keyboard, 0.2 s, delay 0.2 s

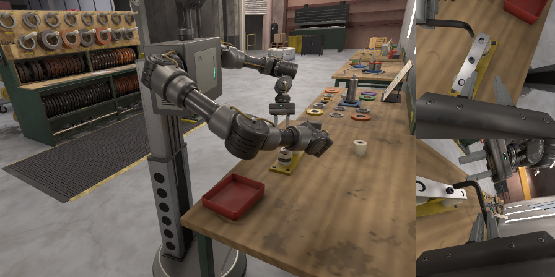R 389 419 990, 22 17 96, 10 -98 15, 8. L 307 456 1104, -12 86 -49, -93 7 36, 36. Base. Camera 592, -3 40 92, 100 7 0

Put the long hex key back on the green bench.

R> a9 f6 s29 k7 e1 j4 x8 L> d4 r1 s10 i5 e5 l2 x9
